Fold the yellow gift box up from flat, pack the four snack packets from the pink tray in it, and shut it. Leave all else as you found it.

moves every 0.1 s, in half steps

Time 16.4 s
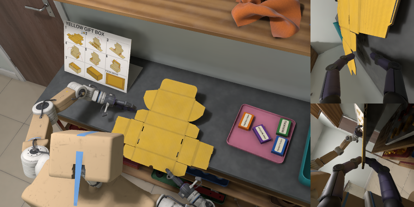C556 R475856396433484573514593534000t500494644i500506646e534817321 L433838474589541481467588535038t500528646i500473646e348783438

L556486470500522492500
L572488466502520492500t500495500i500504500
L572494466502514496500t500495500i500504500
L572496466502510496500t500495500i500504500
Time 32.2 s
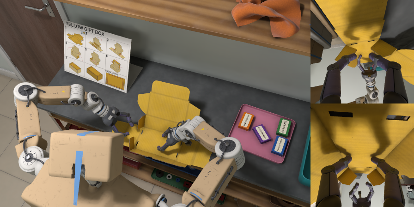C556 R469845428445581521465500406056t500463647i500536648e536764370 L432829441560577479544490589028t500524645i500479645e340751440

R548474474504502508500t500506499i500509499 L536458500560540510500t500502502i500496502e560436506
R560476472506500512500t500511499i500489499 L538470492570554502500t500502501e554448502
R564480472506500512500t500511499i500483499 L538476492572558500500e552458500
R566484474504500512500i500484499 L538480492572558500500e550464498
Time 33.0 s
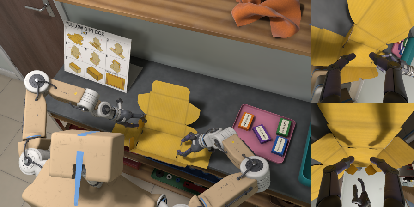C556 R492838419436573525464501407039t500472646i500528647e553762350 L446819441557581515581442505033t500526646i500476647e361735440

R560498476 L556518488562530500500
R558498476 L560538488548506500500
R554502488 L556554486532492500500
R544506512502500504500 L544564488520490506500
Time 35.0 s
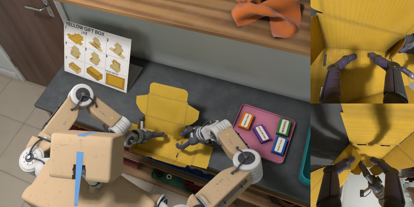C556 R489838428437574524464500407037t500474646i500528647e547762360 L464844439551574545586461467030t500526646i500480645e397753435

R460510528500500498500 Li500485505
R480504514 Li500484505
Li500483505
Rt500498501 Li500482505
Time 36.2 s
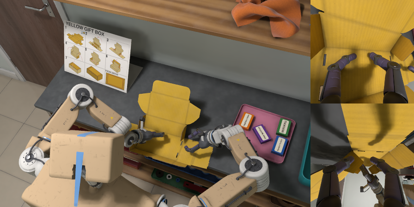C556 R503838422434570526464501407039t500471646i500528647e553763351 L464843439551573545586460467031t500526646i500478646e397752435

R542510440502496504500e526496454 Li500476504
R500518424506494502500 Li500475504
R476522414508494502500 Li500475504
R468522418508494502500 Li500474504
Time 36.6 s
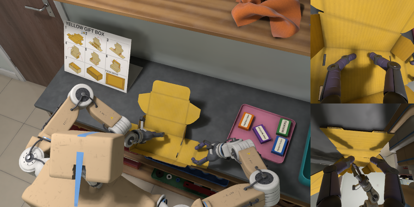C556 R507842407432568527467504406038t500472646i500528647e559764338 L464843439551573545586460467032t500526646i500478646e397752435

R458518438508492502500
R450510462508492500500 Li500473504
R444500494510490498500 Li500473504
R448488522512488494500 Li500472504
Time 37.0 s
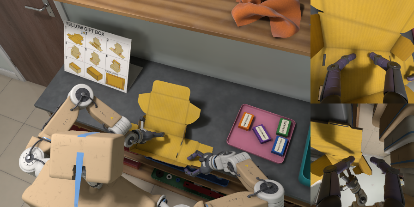C556 R497844399430566527472510404038t500473646i500528647e560766334 L464843439551573545586460467032t500526646i500477646e396752435

R468472540510486490500
R484460550510486488500 Li500471504
R480460554510486486500
R466468550508490486500i500498500
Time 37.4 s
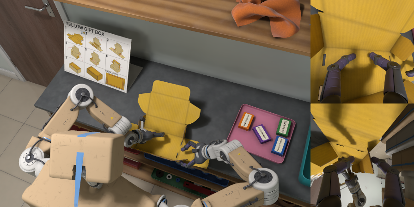C556 R492838408433570525483519403041t500473646i500530647e557763343 L464843439551573545586460467032t500526646i500477646e397752435

R448480540504494488500i500496500e472482554 Li500470503
R436492528500498492500i500495499e470492552
R430504516498500494500i500494499e470502546 Li500470503
R444510504e476508536 Li500469503
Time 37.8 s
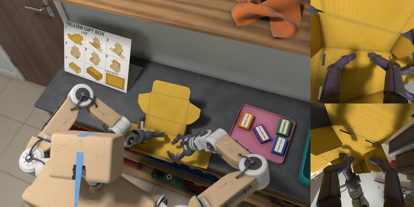C556 R481837415437574524488521403036t500473646i500525646e551761354 L464843439551573544586460467033t500526646i500477646e397752435

R490502496
R536492492502502502500i500501500
R560490488500504506500
R564494486498506508500i500502501 Li500468503
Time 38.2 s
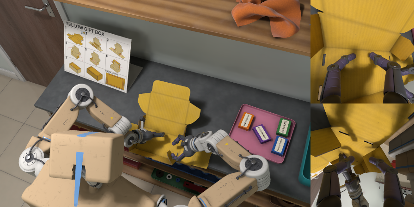C556 R483837414437574525487521403035t500473646i500524646e553760351 L464843439552573545585460467033t500526646i500476646e397752435

R560506488492510512500i500502501
R554520498486518518500
R536536518478526522500i500501500
R520544532474528520500 Li500468503
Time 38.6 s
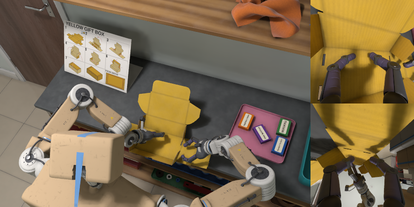C556 R496841414431567526472509404037t500473646i500526647e555765346 L464843439551573545586460467033t500526646i500476646e397752435

R506528524484518512500
hold
R498498500500502498500 Li500467503
hold
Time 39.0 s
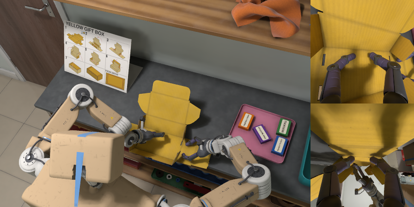C556 R497845417429565527465500406038t500473646i500527647e554769348 L464843439552573545585460467033t500526646i500476646e397752435

hold
R498496500500500500500 Li500467502
hold
Rt500495501i500505501
Rt500474502i500526502
Rt500449495i500553495 Li500467502
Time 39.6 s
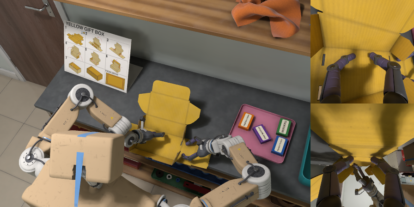C556 R497845417430566527464500407051t500466648i500533648e554769348 L464843439552573545585460467033t500526646i500476646e397752435

Rt500438483i500566483
Rt500452480i500553479
Rt500473484 Li500466502
Rt500489491
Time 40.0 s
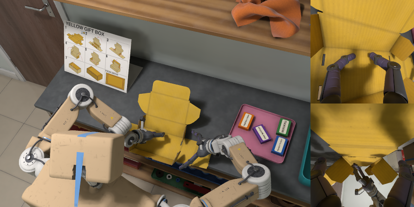C556 R497845417430566527464500407126t500406633i500598632e554769348 L464843439552573545585460467033t500526646i500476646e397752435

Rt500493494
Rt500495495
Rt500498498
R496498498
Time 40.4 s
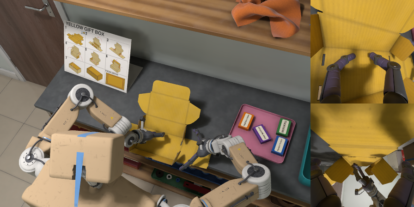C556 R497845417430566527464500407126t500399627i500600630e554769348 L464843439552573544585460467034t500526646i500476646e397752435

R482506504502500504500
R460520512504502508500
R446522516504502508500
R448512516
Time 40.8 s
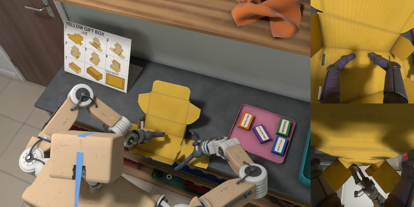C556 R492847418427563528464500407126t500398626i500600630e552773351 L464843439552573545585460467034t500526646i500475646e397752435

R462500512500500502500
hold
R496498500
hold
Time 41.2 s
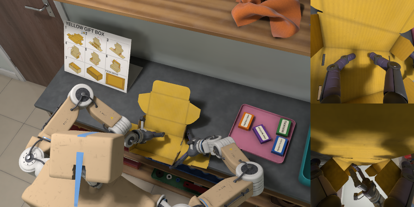C556 R486848421427562528464500407126t500398627i500600630e550775353 L464843439552573544585460467034t500526646i500475646e397752435

R498498500 Li500466502
hold
hold
R496498502
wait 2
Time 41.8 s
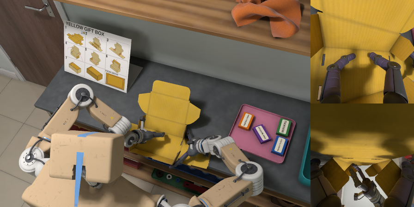C556 R486848421427562528464500407126t500398627i500601630e550775353 L464843439552573544585460467034t500526646i500475646e397752435

Ri500502499
R498496500t500510508i500489507
R498492500502500504500t500513510i500487509 Li500465502
R498486498504500506500i500488508
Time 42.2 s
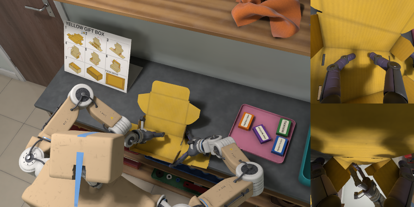C556 R486847421425560529464500407126t500406633i500593635e550775353 L464843439552573544585460467034t500526646i500475646e397752435

R500484498t500514510i500502498
R500480498t500512509
R500478500t500500499i500491505
R498478498t500500499i500484509
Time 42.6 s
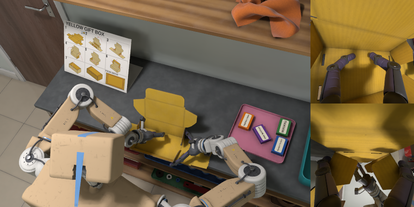C556 R487845421425559530463500407126t500415640i500594634e551774351 L465843439552573544585460467034t500526646i500475646e397752435

R500478498
R502478498t500502501i500488506
R500480500t500503502i500494503
R500482500t500505503i500496502
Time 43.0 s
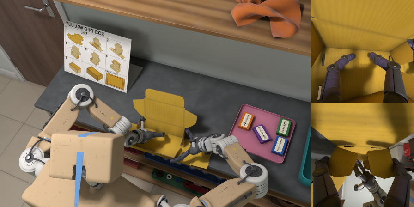C556 R487841420425559529464501407126t500414638i500580642e552772350 L465843439552573544585460467034t500526646i500475646e397752435

R500484500t500506503i500496502
R500488498t500507503i500494503
R500492498t500506503i500492504
R500496500t500506503i500491504
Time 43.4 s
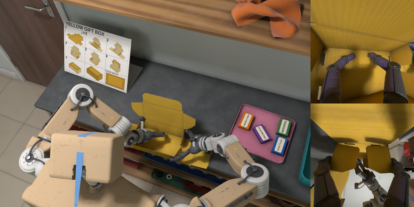C556 R488839420425559529464501407126t500421642i500576644e553771349 L465843439552573544585460467034t500526646i500475646e397752435

R500500500t500513507i500482507
R498504500t500514507i500482507
R496506498t500515506i500481506
R496506500t500513504i500481504
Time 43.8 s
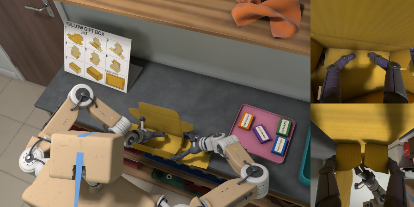C556 R488839420425559529464501407120t500431647i500567648e553771350 L465843439552573545585460467034t500526646i500475646e397752435

R496506500t500512503i500480503
R496506500t500514504i500476503
Rt500515504i500474503
Rt500517504i500472503
Rt500518504i500470503
Rt500519504i500469503
L492504498
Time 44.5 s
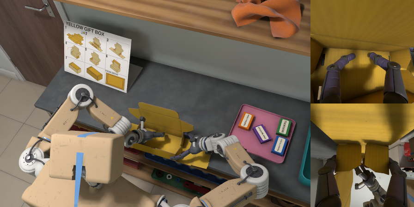C556 R488840420425559530464501407119t500432648i500567647e553771350 L465843439552573545585460467034t500526646i500475646e397752435

L492478498498500498500
R498506500498500500500i500467503 L488450498500500494500
R500506506498504500500 L486424498502500488500i500477499
R502504508498506498500e496500506 L476416504504498484500i500512499
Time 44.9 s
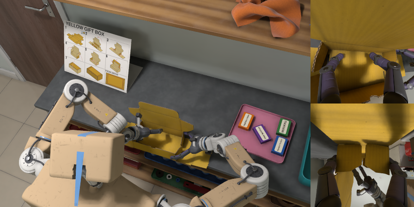C556 R488840422425559531462500407118t500433648i500568647e553772349 L462831439556570545583455466066t500526646i500443649e393746436

Re496498506 L452432518504496482500i500528499
R500504502500502500500 L428460532502496480500i500529498
R500504500500502500500 L412484538500498480500i500519498e328546541
L404494540498498478500e288586525
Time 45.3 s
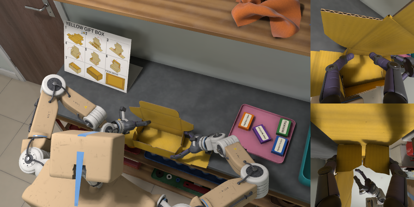C556 R488840422426559532461500408118t500433648i500568647e553771349 L448824445563562547577445468037t500526646i500472647e370745442

Re496500506 L402498544500496478500e282610493
L416496550502496478500
L450494560502496480500
L490498562502496484500
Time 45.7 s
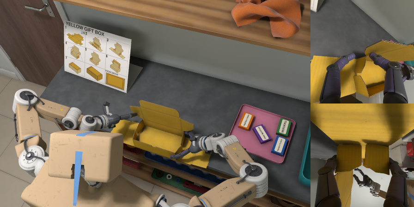C556 R488840422426559532461500408118t500433648i500568647e553771349 L434824457570553549570435471035t500526646i500474647e335761438

L518500562502496486500
L516502544498498484500
L488504490492498478500
L462508446486498470500
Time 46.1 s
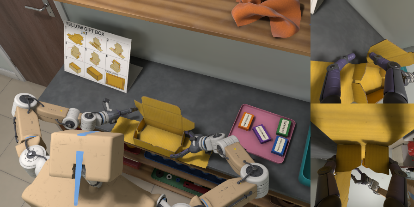C556 R488840423426559533459500409118t500432648i500567647e553771349 L435825460575545549561425475034t500525646i500475647e332766436

L452512430476494462500
R498504496 L456516438466490458500
L466518450454486456500
L474522460444484456500
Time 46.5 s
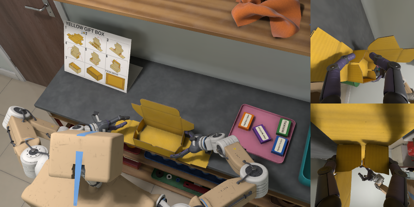C556 R488840422426559533460500408118t500432648i500567647e553771349 L426828449583535544537407503034t500526646i500475647e321776428

L478524466442484458500
L476524468440486460500
L474524466440486460500
L472524466440486460500
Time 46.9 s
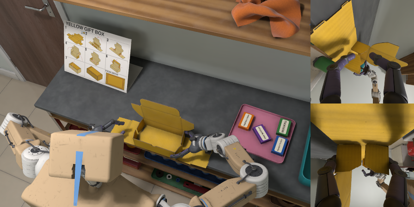C556 R488840422426559533460500408118t500432648i500567647e553771349 L422833443587529540511410541034t500526646i500475647e317780423

L472524464440488462500
L472526464440490462500
L472526462440490462500
L470526462440490462500
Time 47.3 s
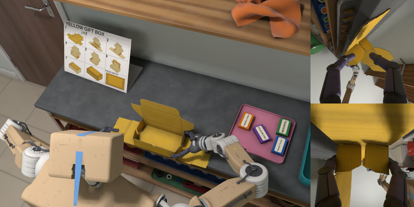C556 R488840422426559533460500408118t500432648i500567647e553771349 L416838436591521536484437576034t500526646i500475647e314785418

L468526460436492462500
L470526460438494464500
L470532460436494466500
Rt500517503i500466503 L480538470446496472500
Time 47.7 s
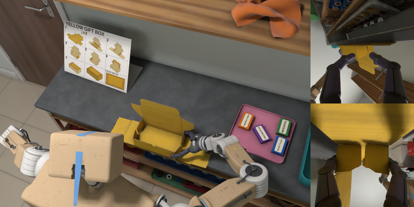C556 R488840422426559532460500408118t500432648i500567647e553771350 L409846427594513533468489594034t500526646i500475647e313791414

L502546492468498482500
L518544508
L516526508498500498500
hold
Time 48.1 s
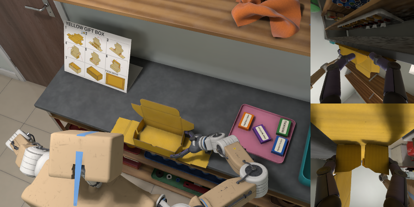C556 R488840422426559532460500408118t500432647i500567647e553771350 L411853428594510532468500595034t500526646i500475647e318799412

hold
hold
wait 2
L498498500
hold
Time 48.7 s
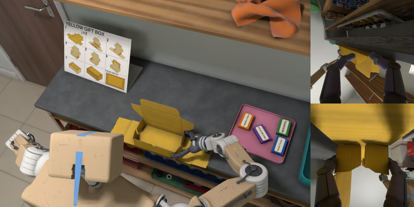C556 R488840422426559532460500408118t500432647i500567647e553771350 L411853428594510532468500595034t500526646i500475647e318798412

hold
hold
L504498512
L508496524
L508496530
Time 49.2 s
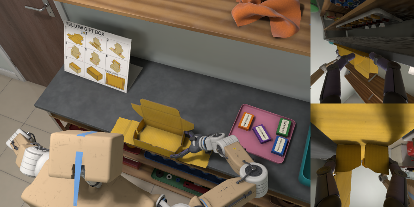C556 R488840422426559532460500408118t500432647i500567647e553771350 L412853432594510532468500595034t500526646i500475647e319798413

L508492528
L506470520506500504500
L504452512514502508500
L508454510530504516500
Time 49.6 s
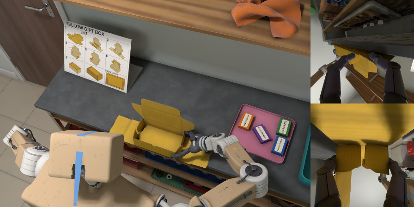C556 R488840422426559532460500408119t500432647i500567647e553771350 L413847436594512532469492595034t500525646i500475647e317794415

L512468514546504524500
L512478520552504526500
L512482522552506526500
L512484522552506528500
